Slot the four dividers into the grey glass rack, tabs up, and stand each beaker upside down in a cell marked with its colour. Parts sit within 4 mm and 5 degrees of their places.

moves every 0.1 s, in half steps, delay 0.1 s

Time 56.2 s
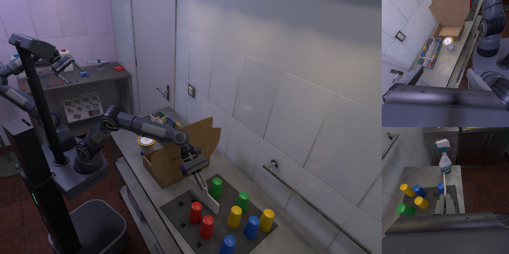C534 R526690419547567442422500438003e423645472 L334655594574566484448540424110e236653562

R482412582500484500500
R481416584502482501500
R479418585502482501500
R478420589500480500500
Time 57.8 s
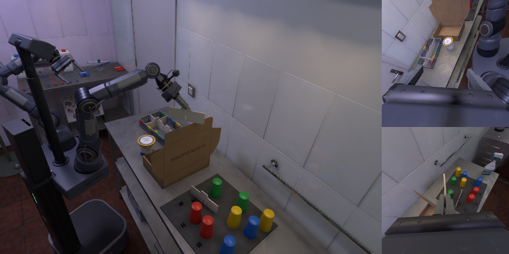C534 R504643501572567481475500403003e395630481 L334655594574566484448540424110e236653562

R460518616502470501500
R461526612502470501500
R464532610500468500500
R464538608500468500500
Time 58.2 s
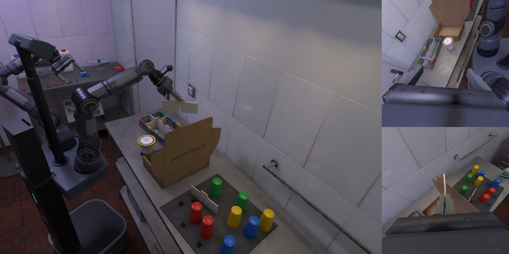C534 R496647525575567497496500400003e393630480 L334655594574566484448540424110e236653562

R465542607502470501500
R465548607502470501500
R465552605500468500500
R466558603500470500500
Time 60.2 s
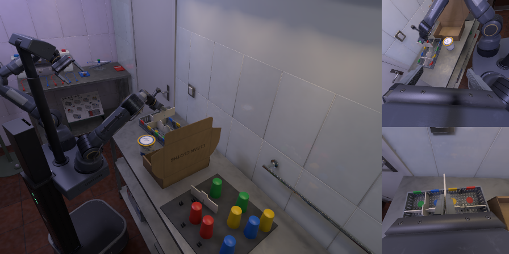C534 R467720619556567549566500425003e437654516 L334655594574566484448540424110e236653562

R497526503
R498510499
hold
R501498498
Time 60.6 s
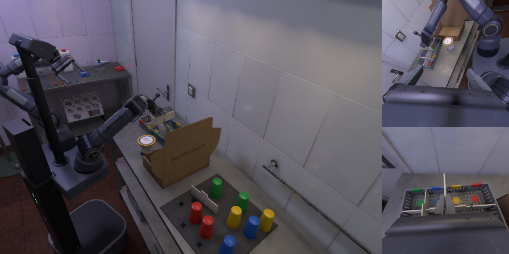C534 R466728621556567549566500425003e439658521 L334655594574566484448540424110e236653562

hold
R501504496
R502516494
R502530494
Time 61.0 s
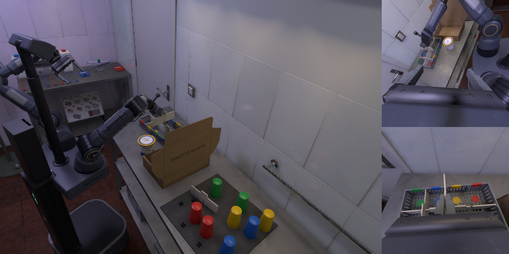C534 R466728621556567549566500425003e439658521 L334655594574566484448540424110e236653562

R501538496
R499546498
R499550498499500502500
R499554498
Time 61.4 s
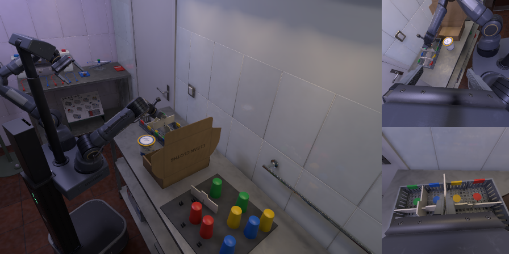C534 R466737621556567549566500425003e441661523 L334655594574566484448540424110e236653562

R499560498
R499554498
R499542498
R499522498
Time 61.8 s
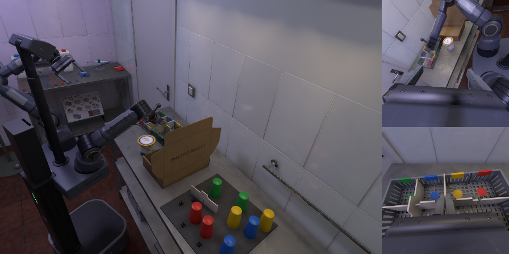C534 R466749621556567549566500425003e443667526 L334655594574566484448540424110e236653562

R499508498
hold
hold
R501500498500500500511
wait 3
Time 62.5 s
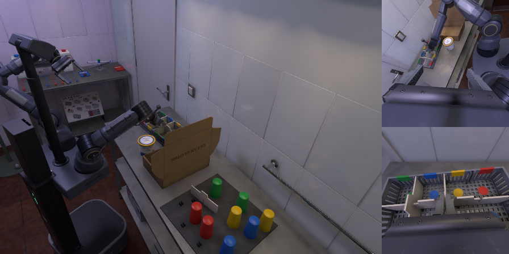C534 R466751621556567549566500425003e444668527 L334655594574566484448540424110e236653562

hold
hold
R499490498
R498478499
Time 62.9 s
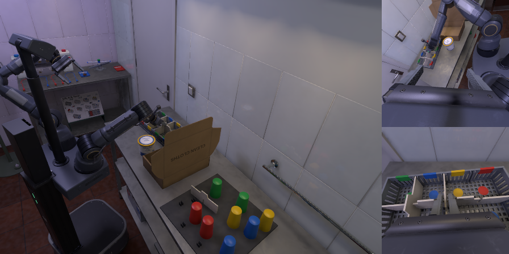C534 R466751621556567549566500425014e444669527 L334655594574566484448540424110e236653562

R499456498
R499428496
R501406488500502500500e480454466
R504394478500508500500
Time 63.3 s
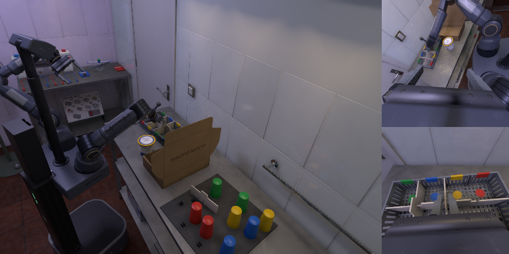C534 R467745621556567549566500425014e442664525 L334655594574566484448540424110e236653562

R509390467498514501500
R510390461498518501500
R513394452499522502500
R513400443499526502500
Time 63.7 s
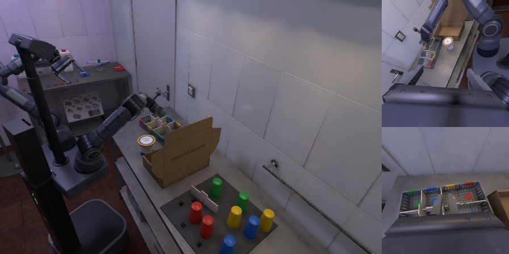C534 R468720615559568543559500419014e436653516 L334655594574566484448540424110e236653562

R515400438499528502500
R516404434498528501500
R517406430498528501500
R516408426499528502500
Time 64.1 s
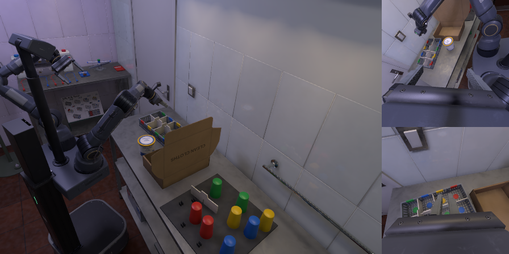C534 R471700603566569531543500410014e428644508 L334655594574566484448540424110e236653562

R517412422499528504500
R518412418499528504500
R518416420499526502500
R518416420499526502500
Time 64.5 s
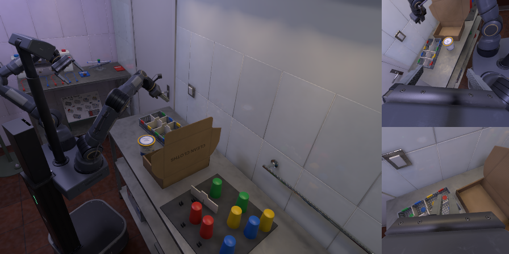C534 R475681587569571517524500403014e421639500 L334655594574566484448540424110e236653562

R518418420499524502500
R516424426499520502500
R514440442500514500500
R509458459500508500500
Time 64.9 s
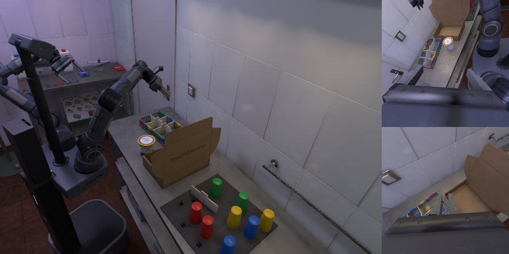C534 R478665571569572506508501400014e415636494 L334655594574566484448540424110e236653562

R504478478498504499500
R501490490
hold
hold
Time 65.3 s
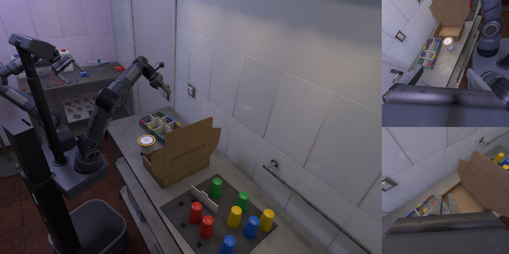C534 R480659566569572503504500400014e414635492 L334655594574566484448540424110e236653562

hold
hold
R501502496
hold
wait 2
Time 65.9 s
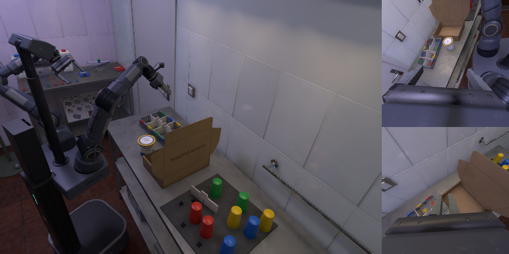C534 R480659565570572502504500400014e414635492 L334655594574566484448540424110e236653562

hold
B498495500
B495486500
B492476500
B488466500
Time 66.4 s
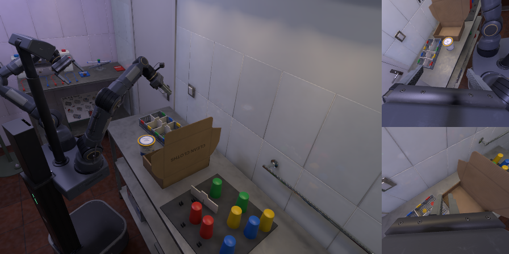C534 R481659564570572502504500400014e415635490 L335655593574565484448540424110e237653560

B485457500
B482449501
B480443501
B478438500
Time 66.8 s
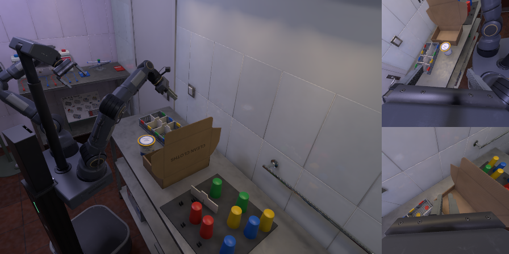C534 R491659549570572502504500400014e424635475 L345655577574565484448540424110e247653545

B478436500
B477433500
B477432501
B478436500
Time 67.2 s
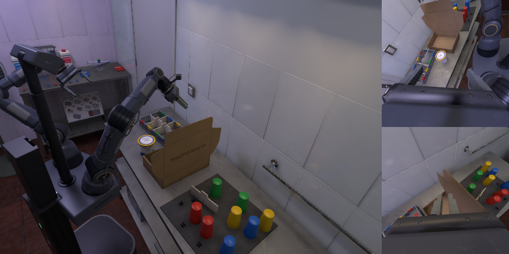C534 R504659529570572503504500400014e440635452 L358655557574565484448540424110e262653521

B478438500
B480444500
B482448501
B485457500
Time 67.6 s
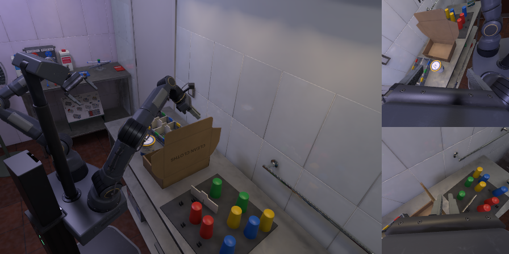C534 R522659502570572503504500400014e456635429 L376655531574566484448540424110e278653498

B488464500
B491475500
B495485500
hold
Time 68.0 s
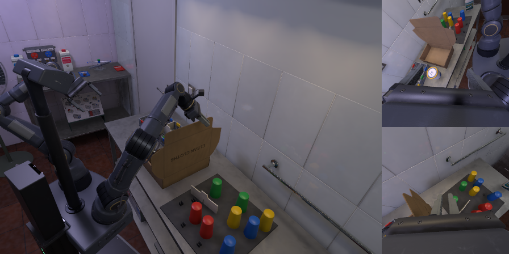C534 R531660488569572503504500400014e464635415 L385655517574566484448540424110e286653485

hold
hold
hold
hold
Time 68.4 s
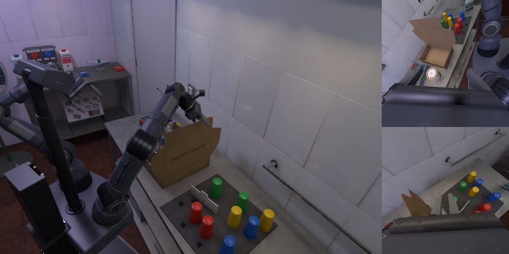C534 R531659488570572503504500400014e465635414 L385655516574565484448540424110e287653484

R502502484500502500512
R502508469499506502500
R506530448500514506500
R507556436502522509500
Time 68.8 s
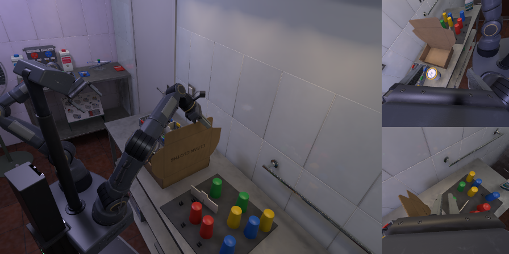C534 R532660485569572501502500400018e464635413 L386655516574566484448540424110e287653484

R508582432501530511500
R504596439501534513500
R503604451503536513500
R501604459505538514500
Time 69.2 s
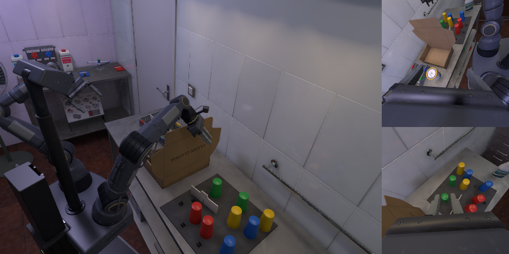C534 R533676472563577489483500401026e461634409 L386655516574566484448540424110e287653484

R500602463505538514500
R499604465505538514500
R498604470507536512500
R498608470507536512500
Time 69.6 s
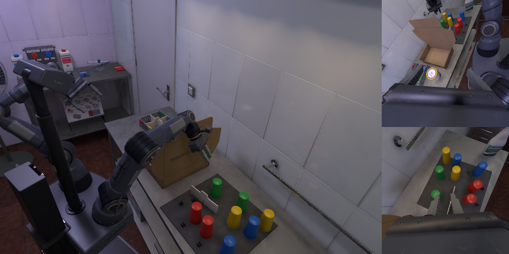C534 R534698465551583476457500410026e466636411 L386655516574566484448540424110e287653484

R497614474507536512500
R497612481508532510500
R497606487507524506500e548530515
R496596491503516503500
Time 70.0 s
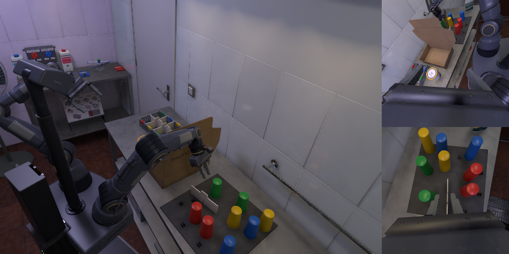C534 R533718460538587470438500422026e474640415 L386655516574566484448540424110e287653484

R497570495501508502500
R499544498
R501518498
R498504499
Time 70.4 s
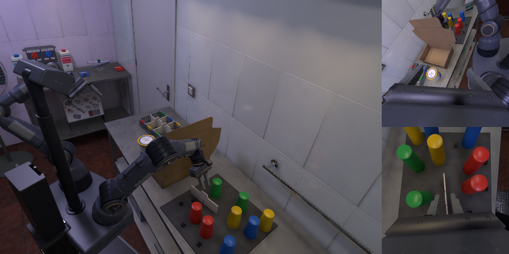C534 R533737458532589468430500429026e482645418 L386655516574566484448540424110e287653484

hold
hold
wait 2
R498510499
R498526499
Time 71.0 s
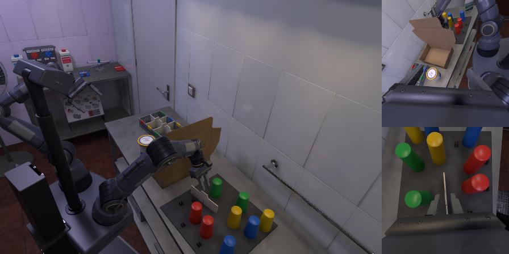C534 R533738459532589468430500429026e482645418 L386655516574566484448540424110e287653484

R498548499
R500560500
R500552500
R498536499
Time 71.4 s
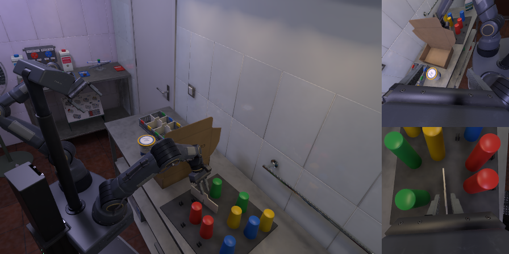C534 R533748459532589468430500429026e486648421 L386655516574566484448540424110e287653484

R498518499
hold
hold
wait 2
R499498498502500501474
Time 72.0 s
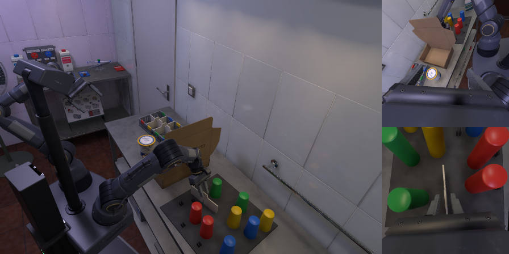C534 R533751459532589468430500428026e488650422 L386655516574566484448540424110e287653484

hold
hold
hold
hold
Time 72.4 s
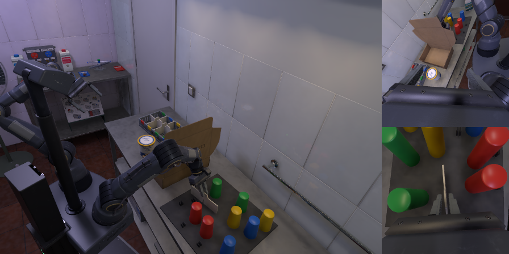C534 R533751459532589469430500428009e488650422 L386655516574566484448540424110e287653484

hold
R498496499
R498486499
R498470499
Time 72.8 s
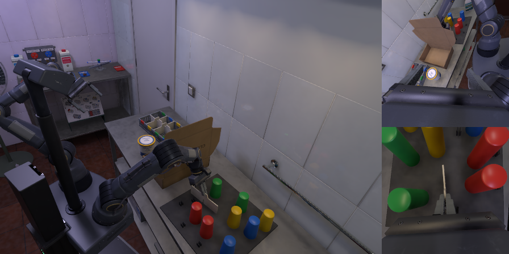C534 R533751459532589469430500428003e488650422 L386655516574566484448540424110e287653484

R501440498
R499416498
R498396499
R498388499499498498500
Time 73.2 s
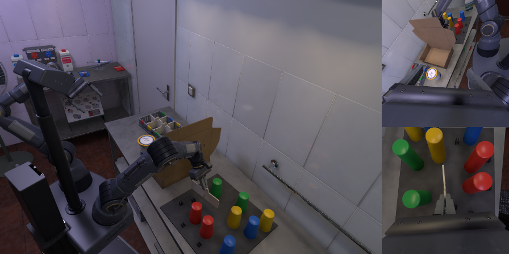C534 R533740459532589469430500429003e483646419 L386655516574566484448540424110e287653484

R500384500499492498500
R501384502499484498500
R503386503497476497500
R505390503495468495500
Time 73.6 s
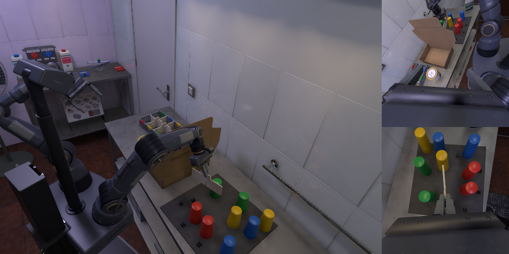C534 R534714459536589471436501423003e473639414 L386655516574566484448540424110e287653484

R507398506496462493500
R507404506496462493500
R507408506496460493500
R507412506498462493500
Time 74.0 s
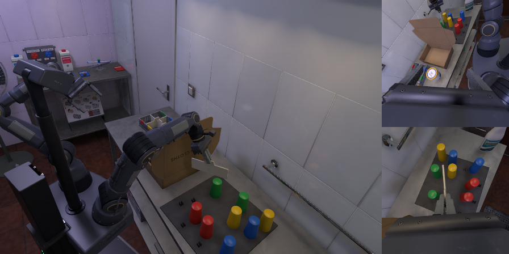C534 R535695460545586478456500410003e464635410 L386655516574566484448540424110e287653484

R507416506498462493500
R506412508498460493500
R504412507498460491500
R504410509500462492500
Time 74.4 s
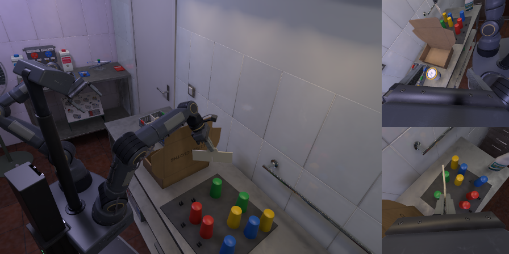C534 R536677462554584490482500402003e457633406 L386655516574566484448540424110e287653484

R506406510500462492500
R506404510500462494500
R506402510500464494500
R506408510502470494500
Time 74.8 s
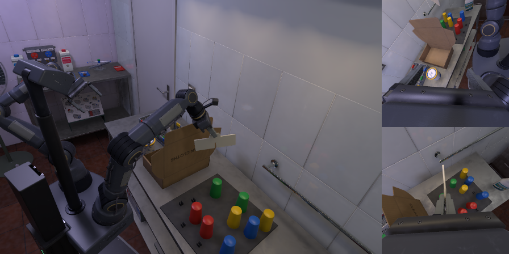C534 R537655465559580508513500401003e453632404 L386655516574566484448540424110e287653484

R504434507501480496500
R503454503501488496500
R499480502501494498500
hold
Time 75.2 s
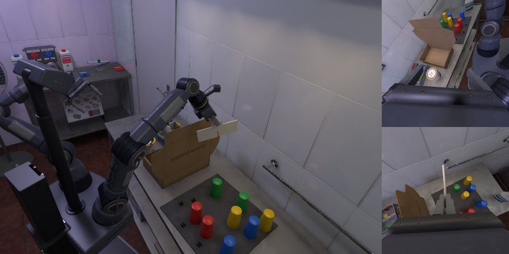C534 R538642466560579516527500404003e456632405 L386655516574566484448540424110e287653484

hold
hold
B500501500
R501498498 B502506500
B505515500
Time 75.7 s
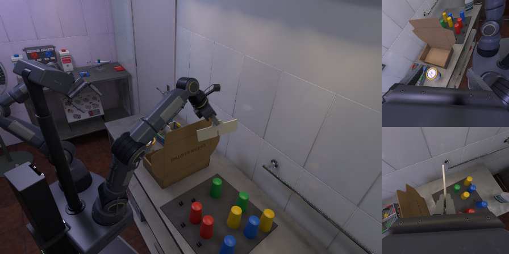C534 R538642466559579517527500404003e456632406 L386655516574566484448540424110e287653484

B509525500
B513536499
B516545499
B519554499
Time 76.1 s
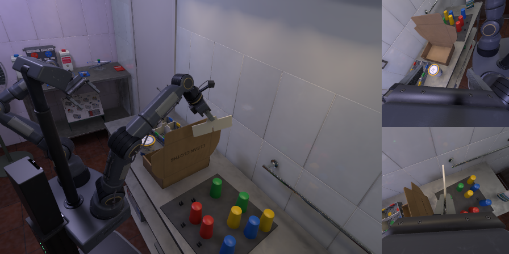C534 R533642474559579517527500404003e451632414 L380655524574566484448540424110e282653492

B521559499
B523563499
B523565499
B524566499
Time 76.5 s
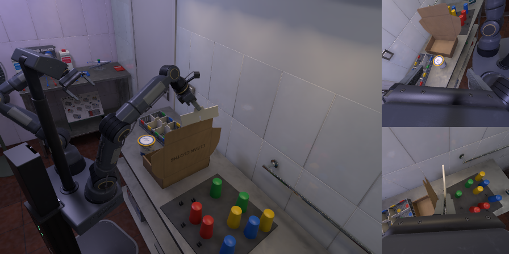C534 R519642495559579517527500404003e437632435 L367655545574566484448540424110e268653513

B523565499
B521560499
B520556499
B517547499
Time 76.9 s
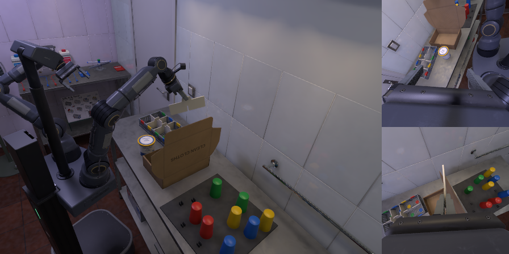C534 R502642521560579516526500404003e421632458 L350655572574566483448540425110e253653537

R501500496 B514538500
B510529500
B507519500
hold
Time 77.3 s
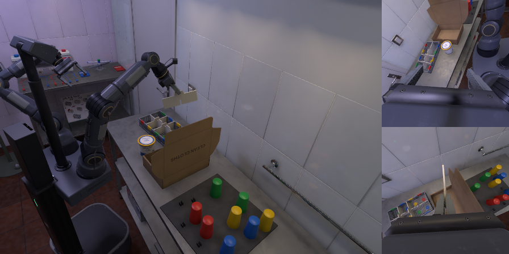C534 R493642534560579516526500403003e411632473 L341655586574565483448540425110e243653553

hold
hold
hold
hold
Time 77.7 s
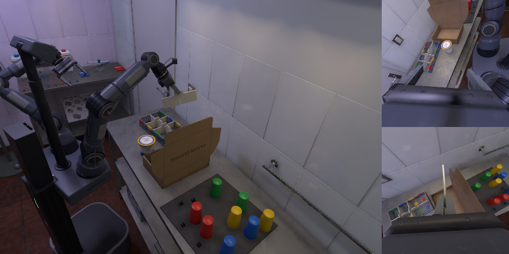C534 R493642534560579516526500403003e410632475 L341655586574566483448540425110e242653554

R495508511
R496520522500498500500
R493538542499494502500
R490554561499492504500
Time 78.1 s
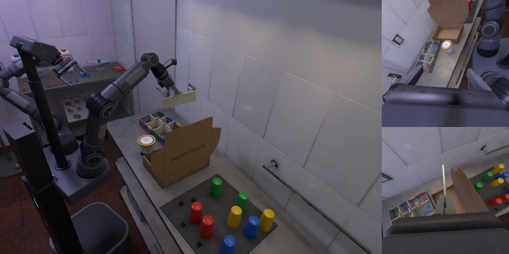C534 R493644537559579516527500404003e411632475 L341655586574566483448540425110e242653554

R485570577498488506500
R485576585498486506500
R485576585498486506500
R483576585498484506500
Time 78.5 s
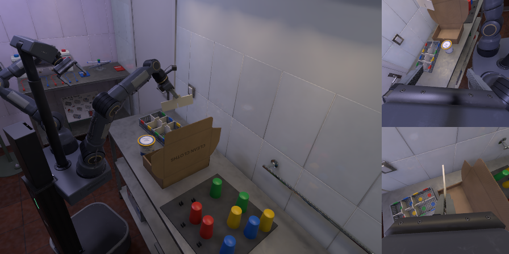C534 R490660554555581520535500406003e416634479 L341655586574566483448540425110e242653554

R483580587498482506500
R483578585498482506500
R483582585498482508500
R482580580496484507500
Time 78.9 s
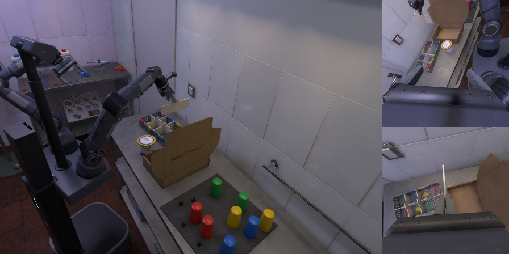C534 R487677573548584525546500411003e424637486 L341655586574566483448540425110e242653554

R483584576497484505500
R486588575497482505500
R488588569498484506500
R486594567497484505500
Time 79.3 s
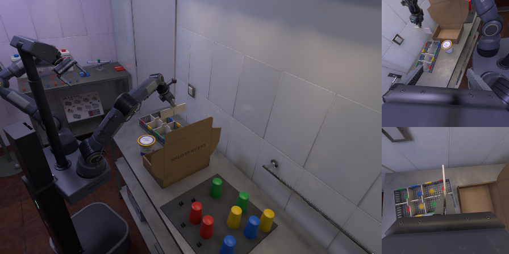C534 R484695589541587528557500418003e432643497 L341655586574566483448540425110e242653554

R487596557497486503500
R489602549497488503500
R491600535499490504500
R492592521
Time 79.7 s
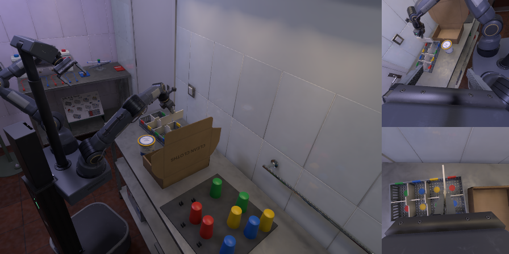C534 R481716601536589529564500423003e440650508 L341655586574566483448540425110e242653554

R496568507
R498542501500498500500
R501518498
R499504498500500500500
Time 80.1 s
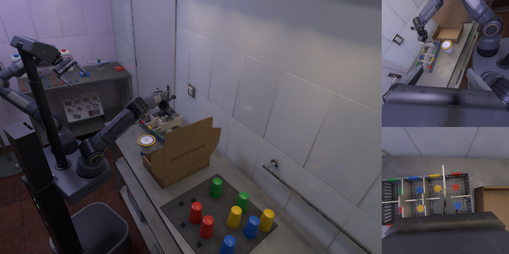C534 R481729603534589530566500425003e443655512 L341655586574566483448540425110e242653554

R499498498
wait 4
R501496496
hold
hold
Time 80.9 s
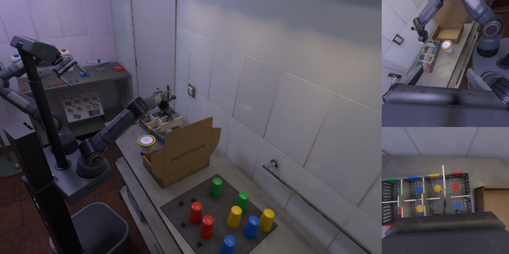C534 R481729603534589530566500425003e443655512 L341655586574566483448540425110e242653554

hold
R501510498
R503524497
R503536497
R501542496
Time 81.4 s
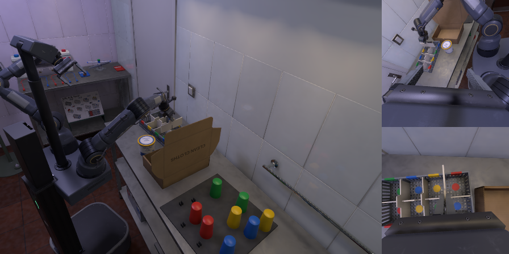C534 R481730603534589530566500425003e444656512 L341655586574566483448540425110e242653554

R499548498
R499552498
R498556499
R499558498
